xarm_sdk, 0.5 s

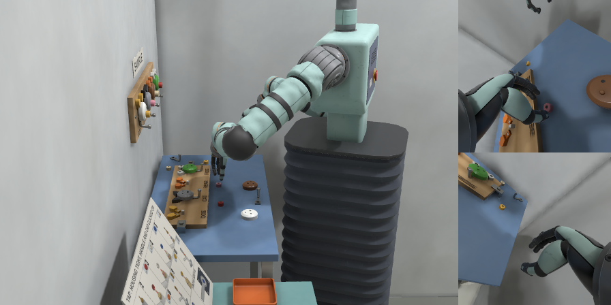R 362 -197 935, 0 0 -100, 100 0 0, 31, tips 12 17 104, 20 61 105, 5 61 105. L 371 118 884, 0 1 -100, -64 77 0, 33, tips 13 -16 104, 20 -63 105, 6 -62 105. Base. Camera -243 1709 1639, 32 -87 -37, -94 -34 -1
right.set_servo_cartesian([361.6, -197.4, 935.3, 179.9, -0.1, 90.2])
right.set_gripper_position(327)
right.move_thumb(12.3, 17.4, 104.1)
right.move_index(19.8, 60.9, 105.4)
right.move_middle(5.4, 61.1, 105.2)
left.set_servo_cartesian([370.9, 118.3, 884.4, 179.9, 0.4, -140.2])
left.set_gripper_position(352)
left.move_thumb(12.7, -16.4, 104.3)
left.move_index(20.2, -62.5, 105.3)
left.move_middle(5.7, -62.3, 105.2)
base.move(0.0, 0.0, 0.0)

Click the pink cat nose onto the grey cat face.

right.set_servo_cartesian([361.6, -197.2, 935.1, 180.0, -0.1, 90.2])
right.move_thumb(12.3, 16.9, 104.5)
right.move_index(19.8, 61.1, 105.4)
right.move_middle(5.4, 61.4, 105.2)
left.set_servo_cartesian([372.7, 119.1, 863.9, 179.9, 0.3, -140.1])
left.set_gripper_position(160)
left.move_thumb(12.7, -27.1, 104.3)
left.move_index(20.2, -52.3, 105.3)
left.move_middle(5.7, -52.0, 105.2)
base.move(0.1, -0.1, 0.0)
